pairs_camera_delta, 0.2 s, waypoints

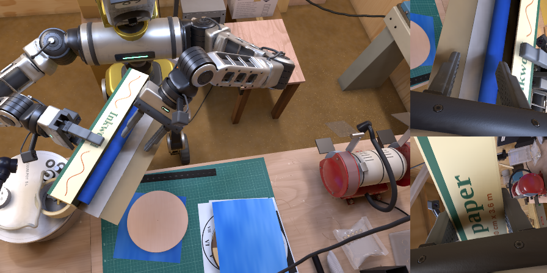R -232 20 666, 92 38 -7, -10 41 91, 51. L -149 5 663, -64 67 37, -77 -53 -37, 48. Camera 1043, 8 -42 -90

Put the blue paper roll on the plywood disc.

R: position x=+3 y=+0 z=-2 rotation rx=+1.8 ry=-4.2 rz=+2.1 grip=-3 | L: position x=+1 y=+4 z=+5 rotation rx=+1.9 ry=-3.7 rz=+1.9
